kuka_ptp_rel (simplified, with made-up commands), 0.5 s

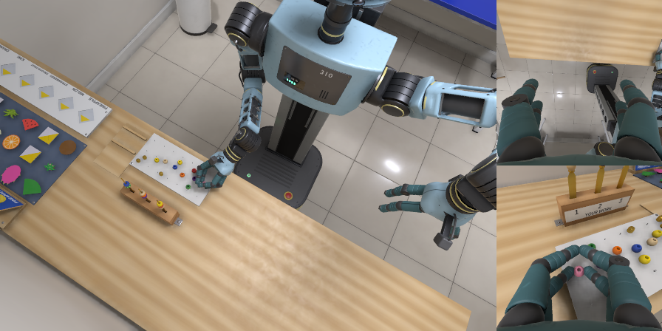R joints -20 -1 -25 119 -53 -63 143, 449 -180 36, 76 -36 -54, -43 -90 0, 0, tips 19 -6 130, 19 7 130, -19 14 131, -19 -15 131. L joints 164 52 -137 89 128 -110 115, 404 342 455, 0 0 -100, 0 -100 0, 112, tips 19 66 131, 19 -66 131, -19 -66 131, -19 66 131. Torso joints 708. Base. Camera 716 68 1078, -36 -12 -93, -47 88 6

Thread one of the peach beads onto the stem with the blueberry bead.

R: PTP_REL {A1 10.48, A2 3.15, A3 13.68, A4 10.22, A5 26.44, A6 -13.08, A7 -23.29}
L: PTP_REL {A1 -0.04, A2 0.00, A3 -0.01, A4 0.05, A5 -0.01, A6 0.06, A7 0.03}
